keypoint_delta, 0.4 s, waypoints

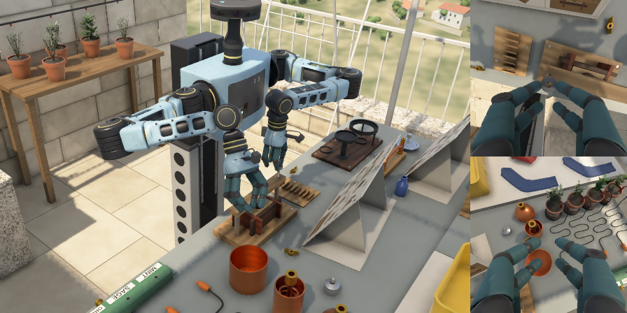R 57 697 901, 27 83 -48, -84 -5 -55, 21, tips 18 -18 131, 19 18 131, -19 18 131, -19 -18 131. L 151 816 1283, 0 100 0, -41 0 -91, 19, tips 18 18 131, 19 -18 131, -19 -16 130, -19 14 130. Base. Camera 1008, 1 53 85, 100 -3 0

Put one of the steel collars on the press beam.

R500500500504500503496500498t500500500i500500500m500500500r500500500 L500509502506500515493500486t500494498i500509497m500505498r500495498 B500500500
